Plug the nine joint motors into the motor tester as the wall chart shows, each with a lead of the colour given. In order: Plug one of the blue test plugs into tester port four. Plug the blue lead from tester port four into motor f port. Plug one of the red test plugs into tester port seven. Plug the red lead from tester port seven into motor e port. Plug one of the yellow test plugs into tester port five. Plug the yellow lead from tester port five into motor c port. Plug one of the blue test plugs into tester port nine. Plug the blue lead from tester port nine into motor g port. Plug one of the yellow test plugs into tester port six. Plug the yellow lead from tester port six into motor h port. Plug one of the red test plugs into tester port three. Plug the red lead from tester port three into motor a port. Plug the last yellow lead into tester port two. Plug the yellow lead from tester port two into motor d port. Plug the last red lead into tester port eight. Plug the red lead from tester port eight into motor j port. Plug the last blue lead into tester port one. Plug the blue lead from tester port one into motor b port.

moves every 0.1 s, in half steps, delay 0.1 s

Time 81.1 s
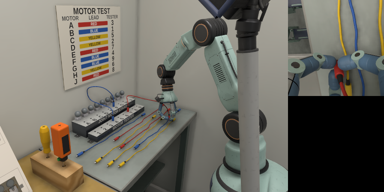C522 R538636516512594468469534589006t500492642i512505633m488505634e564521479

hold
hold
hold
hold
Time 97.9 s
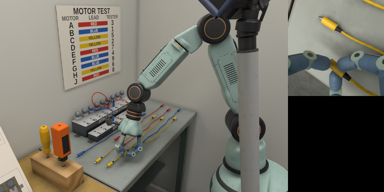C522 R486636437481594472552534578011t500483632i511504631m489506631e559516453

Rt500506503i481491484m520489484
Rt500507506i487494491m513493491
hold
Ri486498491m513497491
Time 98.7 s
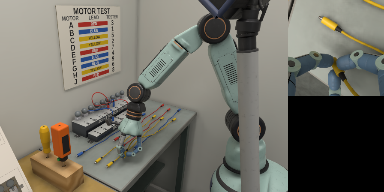C522 R486636437481594472552534578008t500488642i512503633m489504633e559516453

hold
hold
hold
hold
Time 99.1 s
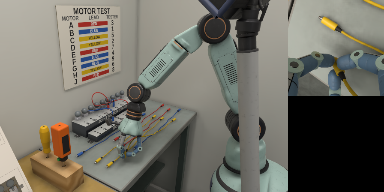C522 R486636437481594472552534578008t500489643i512503633m489505633e559516453

hold
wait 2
R502494505500496500500
R503484512503492499500
R504472524506484496500
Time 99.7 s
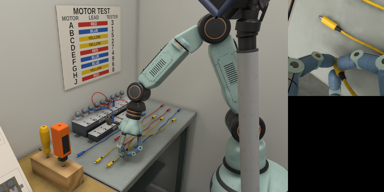C522 R486635438481594472550534579007t500489643i512503633m489505633e560515454

R506462534509478495500
R511450543512474494500
R512440550513468495500
R513440551513466495500i489497493
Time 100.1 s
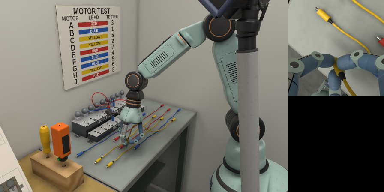C522 R488626446489596476537527589007t500489643i512503633m489505633e564514454

R513440551514468493500
R512440550515468496500
R511438552515466496500
R513440553514466498500
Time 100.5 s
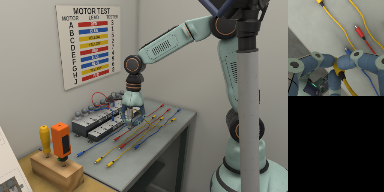C522 R491612457496599484514516598008t500489643i512503633m489505633e569512454

R513442553516466499500
R509450555516466499500
R504460557515468501500
R498472561514468502500
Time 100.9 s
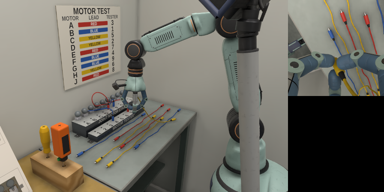C522 R493601469499600495488505599008t500489643i512503633m489505633e574510454

R493484565516466503500
R487498569516466503500
R483508574515468505500
R481514577513468506500
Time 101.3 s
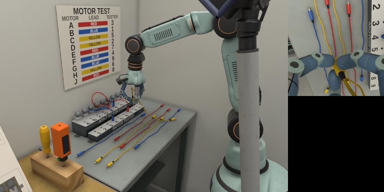C522 R491598484496600505464494593008t500489643i512503633m489505633e573511455

R482514575512468508500
R480514575514468509500
R480518575514466509500
R476522568513468511500
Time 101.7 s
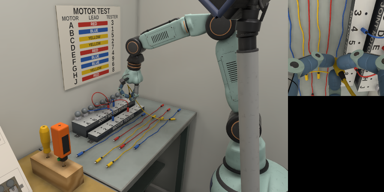C522 R486602504487598512440483578008t500489643i512503633m489505633e567513459

R472528560513468511500
R466538548512468512500
R459550540510468511500
R459554529508472511500
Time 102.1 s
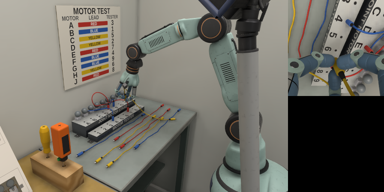C522 R479609514477596515426473562008t500489643i512503633m489505633e564515462

R465554523506476510500
R475552515505484509500
R482548509
R488544506501498503500
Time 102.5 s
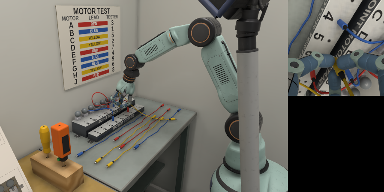C522 R472620519470594515420466549008t500489643i512503633m489505633e557520468

R492536503
R497522501
hold
hold
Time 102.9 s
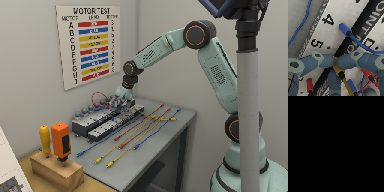C522 R470626519469594515420465548008t500489643i512503633m489505633e553523470

hold
hold
R500512500
R500524500499500502500
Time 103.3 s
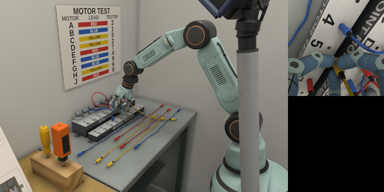C522 R470627519469594515420465549008t500489643i512503633m489505633e553523470

R500526500
R502520501499500502500
R502512501
hold
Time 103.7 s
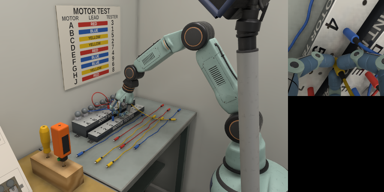C522 R471632519468594515420465549008t500489643i512503633m489505633e552524471

hold
hold
R498502499
R498504499
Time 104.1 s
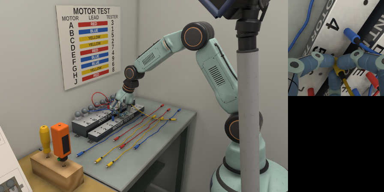C522 R471632519467593515420465549008t500489643i512503633m489505633e551524471

R498508499
R500508500
R500508500
R500510500
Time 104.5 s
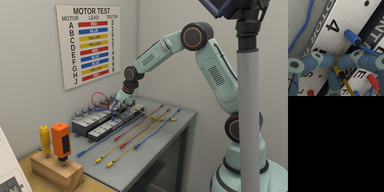C522 R470633519467593515420465549008t500489643i512503633m489505633e551525471

R500512500
R500512500
R500514500
R500516500499500497500
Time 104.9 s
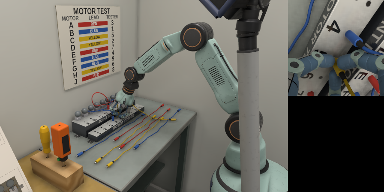C522 R470634519467593515420464549008t500489643i512503633m489505633e551525472

hold
hold
hold
R497512501498500495500t500491491i503505500m496504500
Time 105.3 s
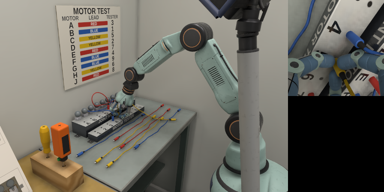C522 R471634519468594514420465549008t500489642i513503633m489505632e550525472

R496510500496500489500t500489489i503506499m495504500
R495504502493500481500t500492489i503507500m495505501
R494498504493500477500t500499497i503505500
R492496503492500479500t500502501i502504501m499500500
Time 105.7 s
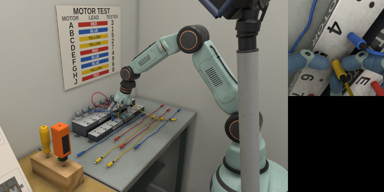C522 R470635520479597510417477550021t500481630i515510632m484510633e546529474

R492496503493500481500m500499500
R496496503495500487500i501501501m501499500
R497498501497500492500i501500501
hold
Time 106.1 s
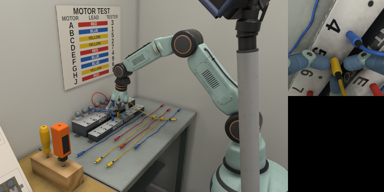C522 R470634520488599506415487551021t500482632i516511632m484509633e543532475

Ri500500501
hold
Ri500500501
Rt500504500i496497500m505498500
hold
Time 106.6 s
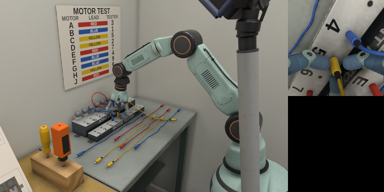C522 R469634520489599506415487551019t500482632i516510633m485509633e543532476

R499502502t500504500i495497499m505497500
Rt500504500i495497499m504497499
R500500500t500499501i496497500m502498500
Rt500500499i499499499m501499499
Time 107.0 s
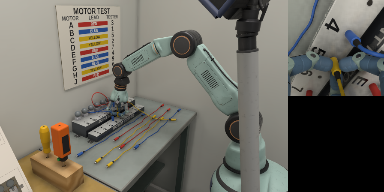C522 R469634520489599506415487551009t500487633i511507633m490506633e542533476

Rt500507495i491494492m510494492
Rt500514491i483490485m518490485
Rt500518488i479488480m522487479
Rm521488480
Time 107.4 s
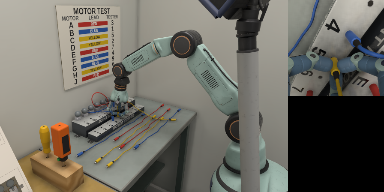C522 R469634520489599506415488551006t500487632i509505632m491505632e542533476

hold
Rt500517487
hold
R497504501
R500508500
R500512500
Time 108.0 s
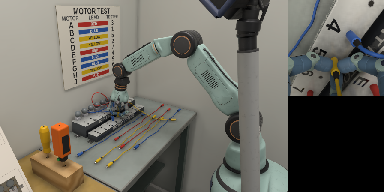C522 R470634520489599506415488551006t500487632i509505632m491505632e542533476

R500516500
R500518500
R500520500
R500524500
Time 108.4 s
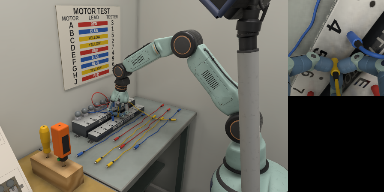C522 R470635520489599506415487551006t500487632i509506631m491506632e542533476

R500522500
R500520500
hold
hold
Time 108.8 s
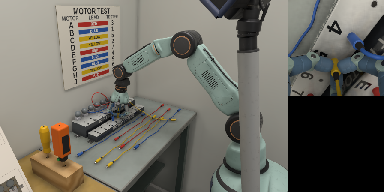C522 R470636520489599506415487551007t500487631i509506631m491506632e542533476

R500514500t500515490i482489484m519488483
R500508500t500506495i492494492m509494491
R500502500t500496500i504501500m496501499
R500494500t500493501i508504501m492504501
R503478499t500492502i509505502m491505502
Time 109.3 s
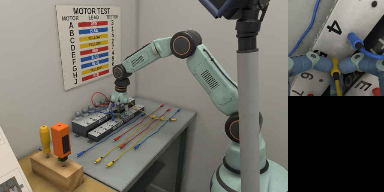C522 R470636520489599506415488551008t500487631i510506631m490506631e542533476

R505464498t500495501i508504502
R510456494501498498500t500499500i506503501m498501500
R517450488498494495500i502501501
R533442478495486491500i499499500
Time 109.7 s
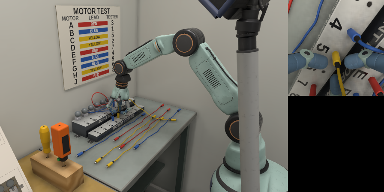C522 R471629519489599506414488550026t500479633i519511633m482510633e545530474

R550442473493480488500i498499500
R574460480492476485500
R589486494493476483500
R595502510495476482500i499500500
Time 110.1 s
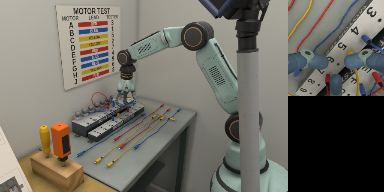C522 R482618514497600501408497538024t500480632i518510633m483510632e552523470

R597508524495476482500
R596510530495478482500
R597512529495478482500
R597512529498476481500
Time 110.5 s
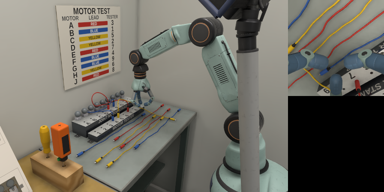C522 R506619519511599498403511519024t500480632i517510633m483510632e560519470

R599512529498476481500
R597512529500476482500
R594518530500476482500
R581538525501476480500
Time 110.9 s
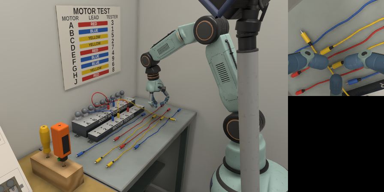C522 R524621525521598499402521504024t500480632i517510633m483510632e564518470

R562554519501478483500
R540552513502484486500
R523538507503490490500
R510520503502494496500
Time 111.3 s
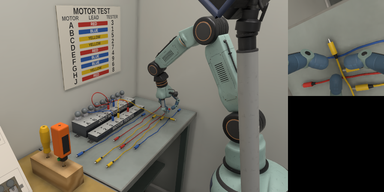C522 R539631529532595504406533489024t500480632i517510633m483510632e563519474

hold
hold
hold
R500502500500504500500
